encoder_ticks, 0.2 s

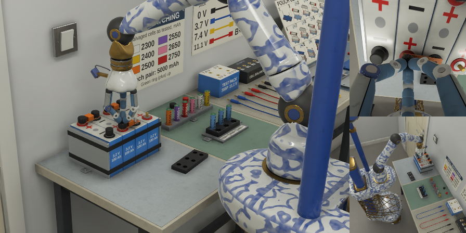R joints -9 32 8 93 -5 55 129, 538 122 153, 1 0 -100, -35 -93 0, 4, tips 0 -10 146, 9 5 146, -8 6 146. Torso joints 580. Base. Camera -503 1179 853, 57 -70 -43, -77 -63 2
1951,2407,2138,3112,1988,2674,3517,4,0,-10,146,9,5,146,-8,6,146,580,0,0,2048

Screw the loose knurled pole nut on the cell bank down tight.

1931,2412,2111,3113,2009,2669,3615,11,0,-9,145,12,11,148,-14,5,148,579,0,0,2048
